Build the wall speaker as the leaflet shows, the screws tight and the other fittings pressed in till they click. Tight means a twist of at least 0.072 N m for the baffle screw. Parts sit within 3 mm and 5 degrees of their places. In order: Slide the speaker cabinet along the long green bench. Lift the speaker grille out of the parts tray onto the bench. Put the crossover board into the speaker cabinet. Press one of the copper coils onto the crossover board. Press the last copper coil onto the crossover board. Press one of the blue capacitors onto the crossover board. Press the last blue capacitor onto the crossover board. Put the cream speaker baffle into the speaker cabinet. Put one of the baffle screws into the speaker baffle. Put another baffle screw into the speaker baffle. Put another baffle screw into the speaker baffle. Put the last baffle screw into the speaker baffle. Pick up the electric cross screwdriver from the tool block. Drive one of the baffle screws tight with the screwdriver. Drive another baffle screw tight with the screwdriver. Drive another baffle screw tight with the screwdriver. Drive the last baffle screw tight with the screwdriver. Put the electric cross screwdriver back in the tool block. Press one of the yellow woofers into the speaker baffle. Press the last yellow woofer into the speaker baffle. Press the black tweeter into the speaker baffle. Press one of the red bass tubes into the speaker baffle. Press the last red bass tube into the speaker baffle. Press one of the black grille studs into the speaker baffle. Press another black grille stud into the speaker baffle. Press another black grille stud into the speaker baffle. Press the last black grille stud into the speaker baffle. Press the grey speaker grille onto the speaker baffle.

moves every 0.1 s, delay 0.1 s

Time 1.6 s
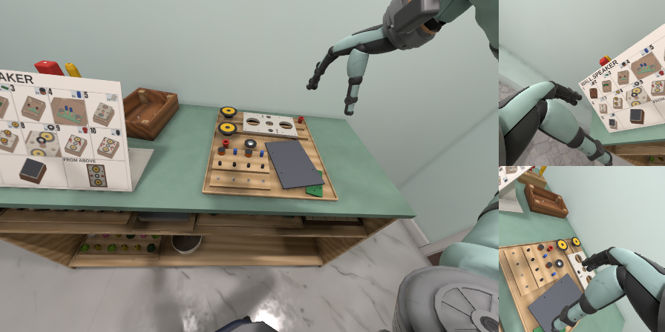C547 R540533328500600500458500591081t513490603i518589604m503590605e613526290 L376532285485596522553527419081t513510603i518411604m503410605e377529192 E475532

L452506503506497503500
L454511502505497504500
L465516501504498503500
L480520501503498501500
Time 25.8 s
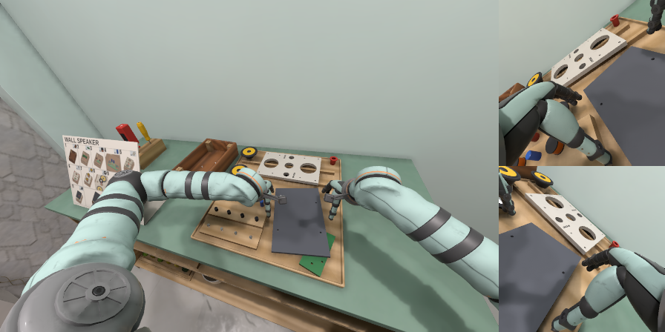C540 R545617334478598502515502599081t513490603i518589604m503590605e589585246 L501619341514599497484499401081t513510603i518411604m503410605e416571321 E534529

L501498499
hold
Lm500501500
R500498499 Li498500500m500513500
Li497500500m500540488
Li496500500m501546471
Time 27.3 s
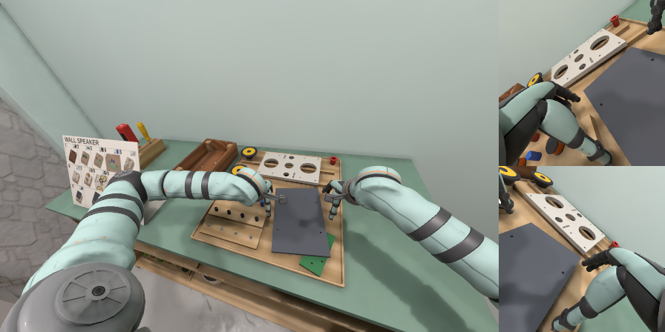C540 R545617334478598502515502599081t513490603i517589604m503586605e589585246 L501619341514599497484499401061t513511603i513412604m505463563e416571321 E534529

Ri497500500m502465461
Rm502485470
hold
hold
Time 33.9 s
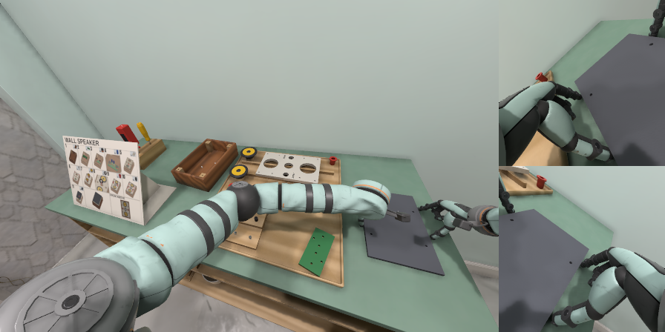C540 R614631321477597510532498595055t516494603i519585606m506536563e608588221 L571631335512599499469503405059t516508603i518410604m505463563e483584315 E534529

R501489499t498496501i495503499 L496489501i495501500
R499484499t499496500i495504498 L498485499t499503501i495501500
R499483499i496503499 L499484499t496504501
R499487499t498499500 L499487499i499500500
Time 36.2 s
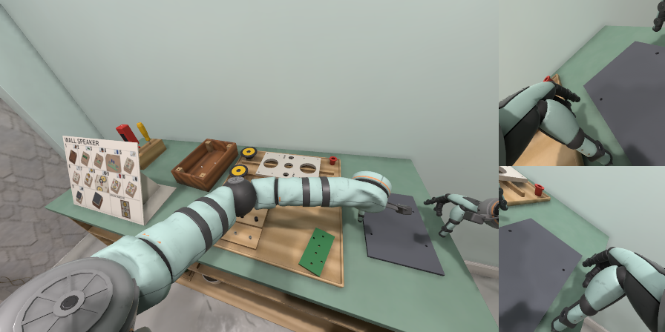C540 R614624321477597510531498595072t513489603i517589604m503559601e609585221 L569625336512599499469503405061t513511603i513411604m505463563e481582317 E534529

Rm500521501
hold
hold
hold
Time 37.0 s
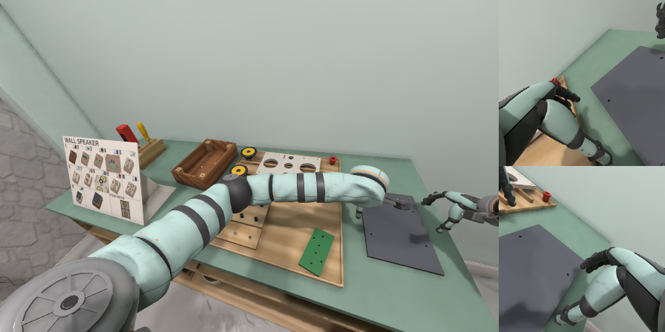C540 R609620320478597509525497597072t513498604i517581605m503584605e610584220 L565618336513599500469504405061t513511603i513411604m505463563e478581319 E534529

R461490493500483497500 L459470505504500501500
R460493493500483497500 L457472507504500501500
R460495493501483497500 L457472509504501500500
R460496492501483497500 L458471512504501500500
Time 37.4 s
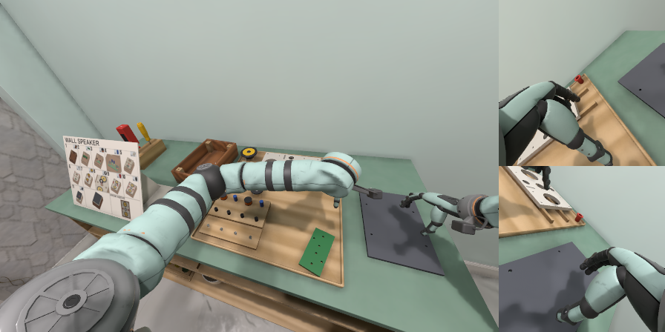C540 R593617317482598505500495600069t513499604i517580605m503580605e611585219 L548606339513599506469510406061t513511603i513411604m505463563e463576326 E534529

R460495492500483497500 L459471515503500501500
R460495493500483497500 L460471517504500501500
R460495493500483497500 L461471519504500500500
R460495492501483497500 L462471520504500500500
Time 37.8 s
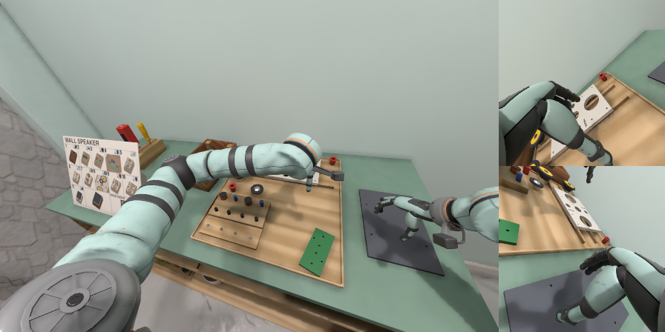C540 R576616314486599502474495596069t513499604i517580605m503580605e610586221 L530594346513598513468516407061t513511603i513411604m505463563e446569329 E534529

R461495492501483497500 L463471522504500501500
R461495492500484497500 L465471523504500501500
R461496492500484497500 L466471524504500500500
R461495492501483497500 L467472525504500500500
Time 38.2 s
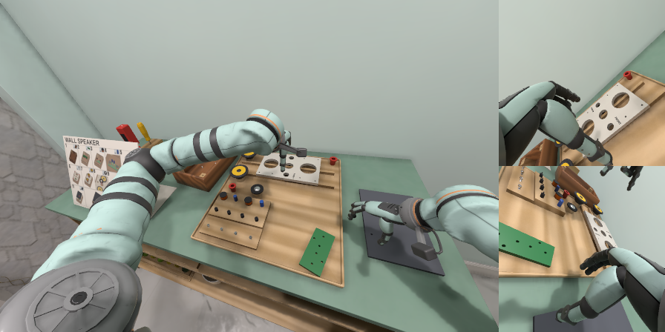C540 R558614310492600500450496586069t513499604i517580605m503580605e607586226 L514581356513597518468522408061t513511603i513411604m505463563e429560327 E534529

R461496492501483497500 L467472526505501500500
R461496492501483497500 L468471526505501500500
R462499492500484497500 L468471527504500500500
R465502492500485497500 L468471527504500500500
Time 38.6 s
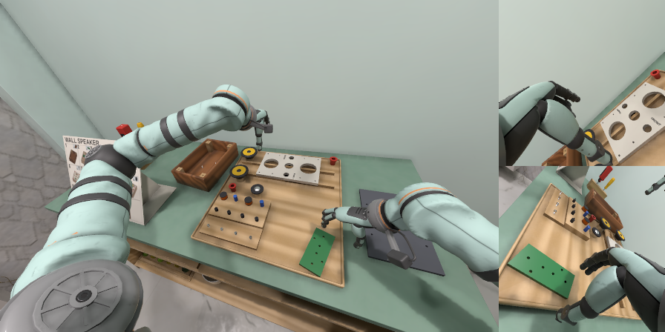C540 R541613307497600500429498570069t513499604i517580605m503580605e603585233 L499569369514596524467528410061t513511603i513411604m505463563e415553322 E534529

R473507494501488498500 L468472526505500500500
R482511495501492499500 L468472526505500500500
R491507497 L469473526504500500500
R498501498500499500500 L470477525504500500500
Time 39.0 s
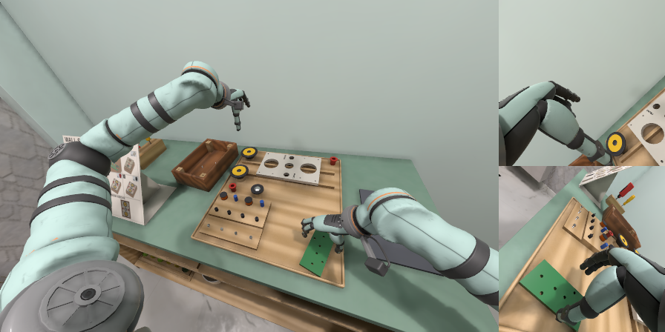C540 R531617305500600500419500558069t513499604i517580605m503580605e597587238 L485557381514594530466533412061t513511603i513411604m505463563e407546317 E534529

L475489520504500500500
L482499513503500500500
L491501506
hold
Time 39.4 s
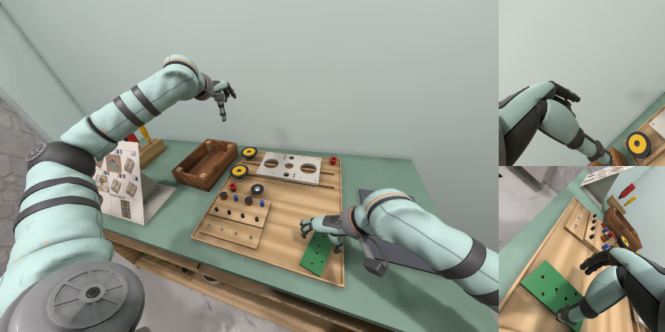C540 R531618305500600500418500558069t513499604i517580605m503580605e597587238 L475554390514593534466537414061t513511603i513411604m505463563e403544313 E534529

hold
hold
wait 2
L501499498
R501499499
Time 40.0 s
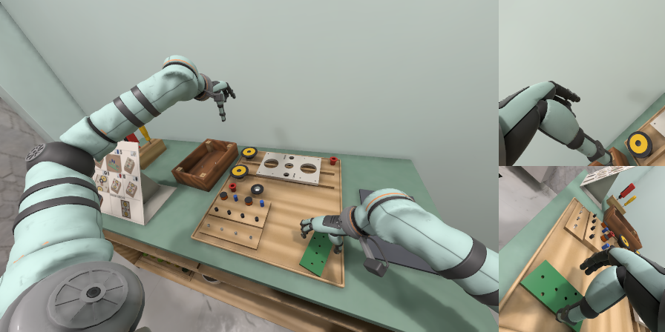C540 R531618305500600500418500558069t513499604i517580605m503580605e597587238 L475554390514593534466537414061t513511603i513411604m505463563e402544313 E534529

L501498498
hold
hold
hold
R500506498
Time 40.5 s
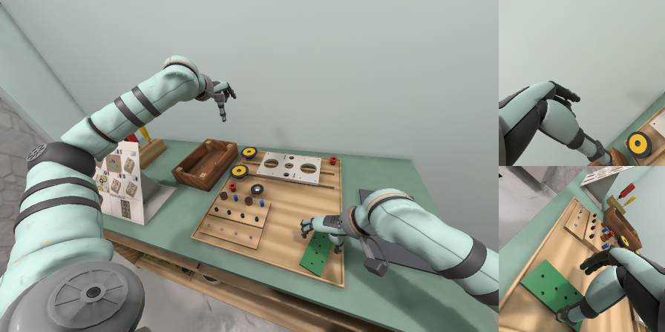C540 R531618305500600500418500558069t513499604i517580605m503580605e597587238 L475554390514593534466537414061t513511603i513411604m505463563e403544313 E534529

R501515499
R501518499
R500518499
R500515499
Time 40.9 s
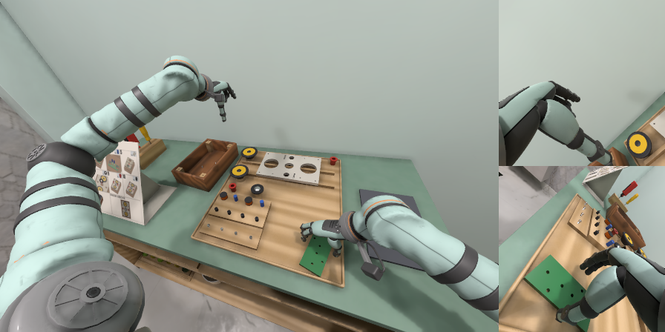C540 R531623305500600500418500558069t513499604i517580605m503580605e596591237 L475554390514593534466537414061t513511603i513411604m505463563e403544313 E534529

R500511499
R500506498
R500501498500501500500
hold
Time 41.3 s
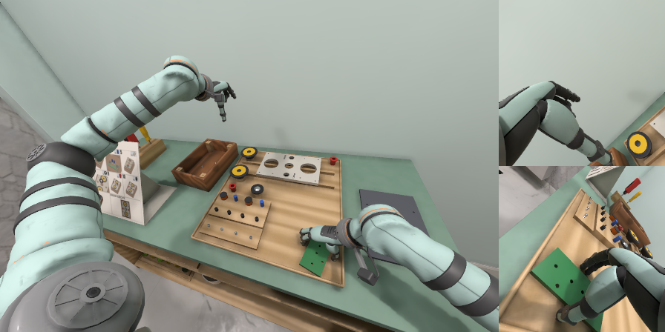C540 R531629305500600500418500558069t513499604i517580605m503580605e595594235 L475554390514593534466537414061t513511603i513411604m505463563e403544313 E534529

R500499499500500500500
Rt500505500i500496500m500496500
Rt500507500i500493500m500494500
R501498500t500507500
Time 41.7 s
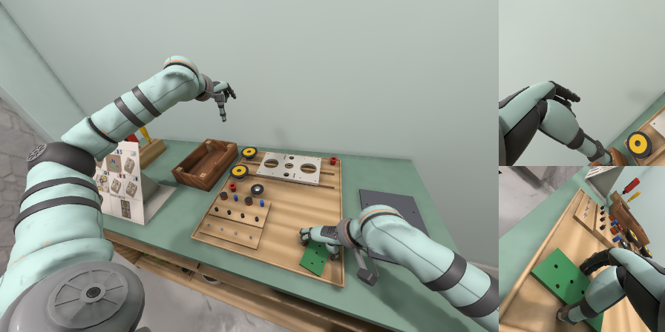C540 R531629305500600500419500558065t513501604i517578605m503579605e595594235 L475554390514593534466537414061t513511603i513411604m505463563e403544313 E534529

Rt500507500i500494500m500494500
Rt500506500i500494500m500495500
Rt500501500i500499500m500495500
Rt500501500i500499500m500500501
Rt500510500i500494500m500499500
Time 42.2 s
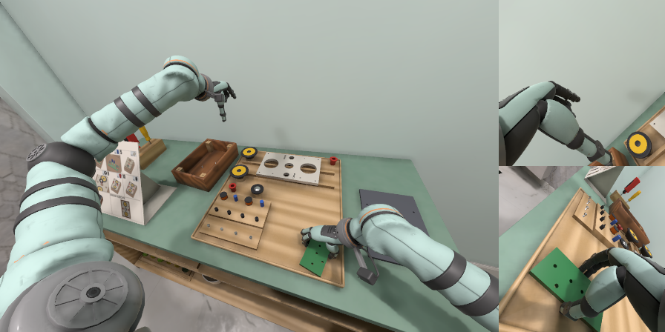C540 R531629305500600500419500558053t513506604i517572605m503573605e595594235 L475554390514593534466537414061t513511603i513411604m505463563e403544313 E534529

Rt501518499i500489500m500496500
Rt501523497i500485499m500494499
Rm500493499
Ri500485499m500492499
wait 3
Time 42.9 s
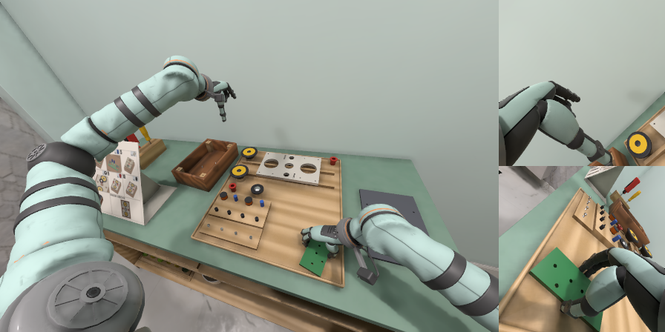C540 R531629305500600500419500558051t513509604i518571605m503572605e595594235 L475554390514593534466537414061t513511603i513411604m505463563e403544313 E534529

R502487499500501500500 L498489495
R505476499500503500500 L494482490498500501500
R515476500500509500500 L486484480495500502500
R526479501500515500500 L478490470493500503500
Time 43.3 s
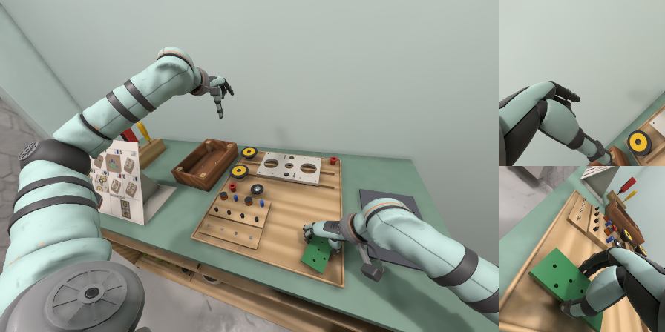C540 R533623305500600500421500562051t513509604i518571605m503572605e596591236 L473550387513594532466535413061t513511603i513411604m505463563e402542312 E534529

R530483501500517500500 L474494465492500504500
R531488502500518500500e512496489 L472497463491500504500
R531490503501518500500 L472500464490500504500e489459458
R531492503500518500500 L475502467491500504500e493471464
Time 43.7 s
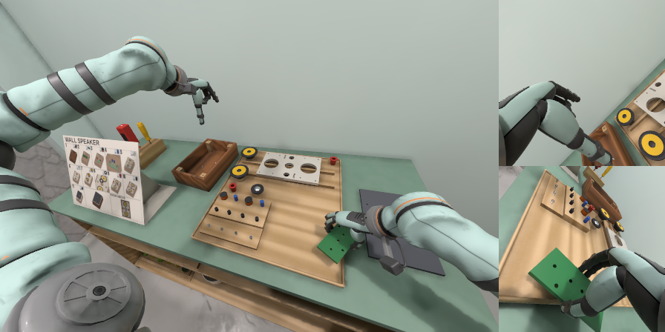C540 R546617307500600500440500580051t513509604i518571605m503572605e603587232 L462549372508598521465522409061t513511603i513411604m505463563e394525297 E534529

R531492503500518500500 L484509478494500502500
R531492503500518500500 L492516489
R531492503500518499500 L497511496498500501500
R531492503500518499500
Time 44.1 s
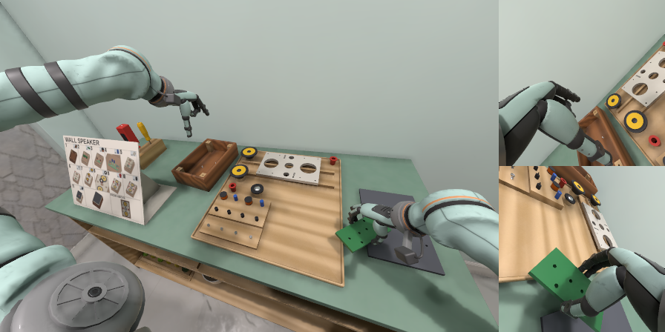C540 R560614309499600500465500594051t513509604i518571605m503572605e607584227 L456554364506599514464515408061t513511603i513411604m505463563e391515284 E534529

R531492503500518500500t502522497i499485498
R531492502501517500500
R530491501501517499500
R530491502500518499500
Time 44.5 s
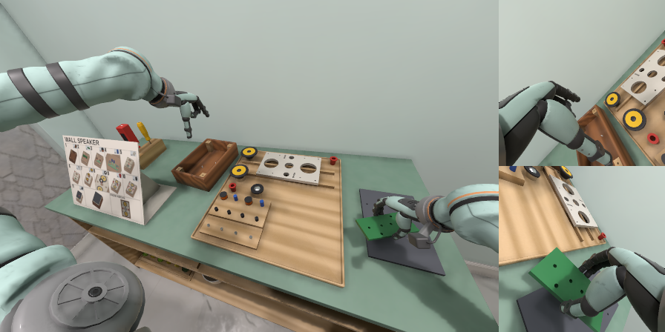C540 R574611311500600500492500600051t513508605i517571605m503572605e611581224 L456554364505599513464514408061t513511603i513411604m505463563e391516284 E534529

R530492503500518500500
R531492503500518500500
R531492502500518500500
R531492502500518500500
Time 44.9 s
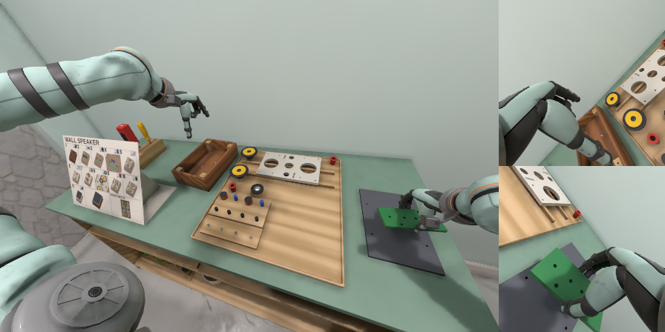C540 R588608313500600500520500598051t513508605i517571605m503572605e613577222 L456554364505599513464514408061t513511603i513411604m505463563e391516284 E534529

R531491502500518499500
R531491502500518499500
R530492503500518500500
R530492503500518500500
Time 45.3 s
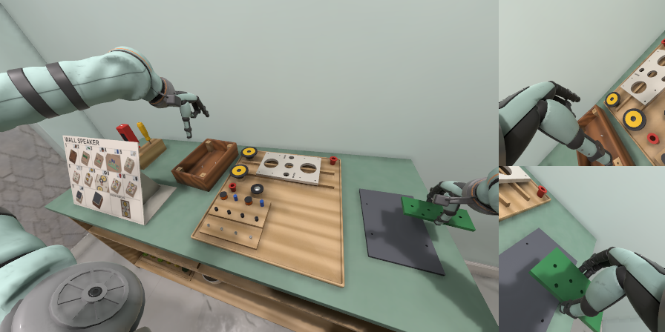C540 R602605314499600500547501588051t513508605i517571605m503572605e613574223 L456554364505599513464514408061t513511603i513411604m505463563e391516284 E534529

R531492502500518499500
R531493502500518499500
R530495502501517499500
R528499502501516499500
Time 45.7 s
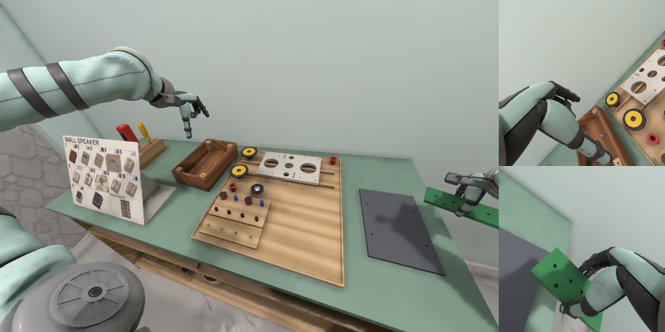C540 R616602316500600500569501572051t513508605i517571605m503572605e613571226 L455554364505599513464514408061t513511603i513411604m505463563e391516284 E534529

R522505502500513500500
R515508501500509500500
R507506499500505499500
hold
